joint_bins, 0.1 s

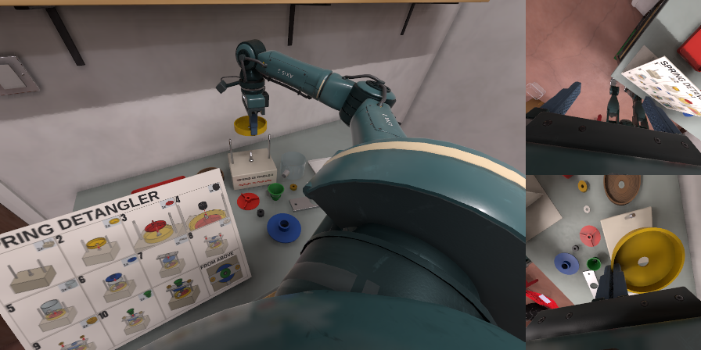R joints 83 71 -71 80 -94 102 -44, 463 -490 238, 0 0 -100, 79 -61 0, 3. L joints 132 42 -113 89 -60 98 -137, 464 230 389, 0 0 -100, 0 -100 0, 110. Torso joints 455. Base. Head -51 41. Camera 82 -65 550, 47 -58 -66, -78 -63 0

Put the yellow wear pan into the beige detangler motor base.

120 128 126 129 127 118 129 1 128 128 128 128 128 128 128 255 128 128 128 128 128 128
